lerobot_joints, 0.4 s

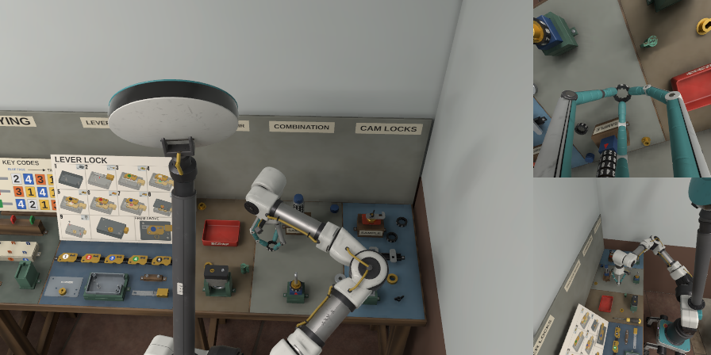R joints 135 37 -89 109 113 -98 26, 622 -102 68, 1 0 -100, 68 74 1, 24, tips 0 -18 199, 17 11 199, -16 9 199. Torso joints 106. Base. Camera -489 -403 1668, 64 18 -74, 23 -97 -3
{"j1.pos": 135.3, "j2.pos": 37.2, "j3.pos": -89.0, "j4.pos": 109.4, "j5.pos": 112.5, "j6.pos": -98.0, "j7.pos": 26.5, "grip.pos": 14, "thumb_x.pos": 0.0, "thumb_y.pos": -17.5, "thumb_z.pos": 198.9, "index_x.pos": 16.6, "index_y.pos": 10.5, "index_z.pos": 198.8, "middle_x.pos": -15.7, "middle_y.pos": 9.1, "middle_z.pos": 199.0, "t1.pos": 105.5, "forward.pos": 0.0, "left.pos": 0.0, "turn_left.pos": 0.0}

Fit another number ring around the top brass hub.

{"j1.pos": 142.0, "j2.pos": 46.1, "j3.pos": -81.3, "j4.pos": 115.1, "j5.pos": 123.5, "j6.pos": -107.3, "j7.pos": -13.0, "grip.pos": 5, "thumb_x.pos": 0.0, "thumb_y.pos": -12.6, "thumb_z.pos": 197.9, "index_x.pos": 11.6, "index_y.pos": 6.5, "index_z.pos": 196.8, "middle_x.pos": -9.7, "middle_y.pos": 6.1, "middle_z.pos": 197.1, "t1.pos": 105.9, "forward.pos": 0.0, "left.pos": 0.0, "turn_left.pos": 0.0}
